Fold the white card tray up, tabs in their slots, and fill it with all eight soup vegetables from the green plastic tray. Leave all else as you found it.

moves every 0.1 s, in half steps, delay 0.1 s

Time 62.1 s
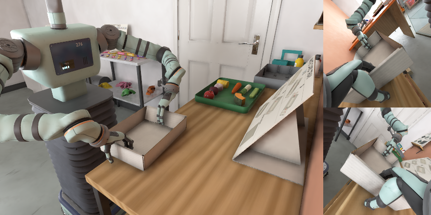C528 R459613377501600501570499572052t513507605i518572606m503574606e372562358 L498613436500600500542500591052t512493605i518429605m503427605e500564528

R481490474482500518500m501496499e513464492 L517490526521500490500m500504500
R478492469484500514500m500492499 L522492531517500492500i500505500
R481496474i499491500m499485499 L517496526511498493500i499511501m500514500
Ri498484501m499478499 Li499518501m500521500
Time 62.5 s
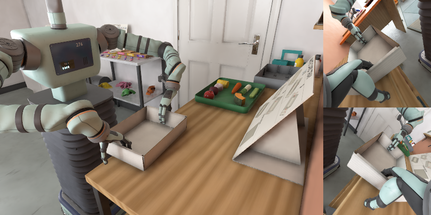C528 R457611374492599491569512572068t513507605i519587603m505589604e374556357 L501611440505599511541488590067t512493605i519414604m504412605e502559527

Ri498479501m499475499 L508500513i499523501m500525499
Ri498476501m499472498 Li498526501m499528499
Ri498476501m498471498 Li498527500m499530497
R493498491498502502500i498477500m499471496 Li498527499m499530496
